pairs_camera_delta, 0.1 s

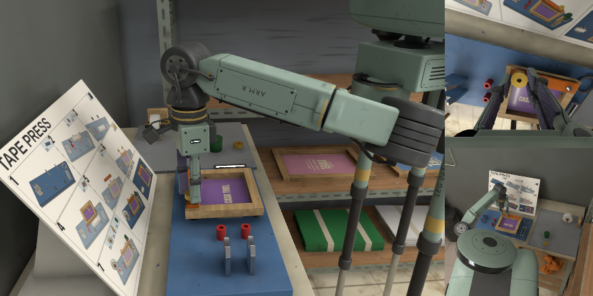R -59 82 707, 0 91 41, -31 -39 87, 30. Base. Camera 1311, 0 -91 -42

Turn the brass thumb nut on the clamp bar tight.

position x=-2 y=+0 z=+1 rotation rx=+0.4 ry=+24.8 rz=+11.8 grip=-9 | base forward=+0 left=+0 turn_left=+0.0
